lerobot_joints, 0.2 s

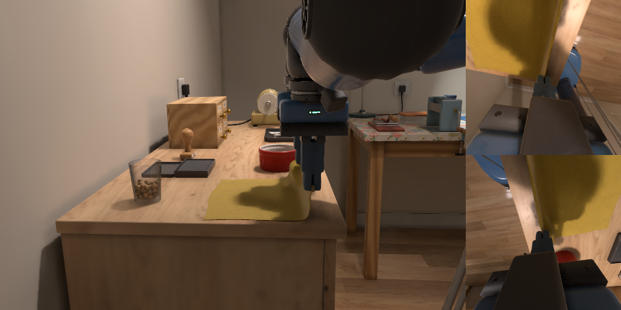R joints -9 8 89 0 -97 -129, 485 -153 56, 0 0 -100, 67 74 0, 2. L joints -42 4 94 0 -98 -1, 365 -42 56, 0 0 -100, -68 -74 0, 2. Torso joints 815. Camera -34 423 236, 77 -60 -22, -62 -78 -3
{"right_j1.pos": -8.8, "right_j2.pos": 8.4, "right_j3.pos": 88.9, "right_j4.pos": 0.1, "right_j5.pos": -97.2, "right_j6.pos": -128.8, "right_grip.pos": 2, "left_j1.pos": -42.0, "left_j2.pos": 4.4, "left_j3.pos": 93.9, "left_j4.pos": 0.0, "left_j5.pos": -98.4, "left_j6.pos": -0.6, "left_grip.pos": 2, "t1.pos": 815.0}

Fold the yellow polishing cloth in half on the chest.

{"right_j1.pos": -11.2, "right_j2.pos": 12.6, "right_j3.pos": 84.4, "right_j4.pos": 0.2, "right_j5.pos": -96.8, "right_j6.pos": -126.0, "right_grip.pos": 3, "left_j1.pos": -37.2, "left_j2.pos": 4.8, "left_j3.pos": 94.5, "left_j4.pos": 0.0, "left_j5.pos": -99.4, "left_j6.pos": -6.0, "left_grip.pos": 3, "t1.pos": 814.9}
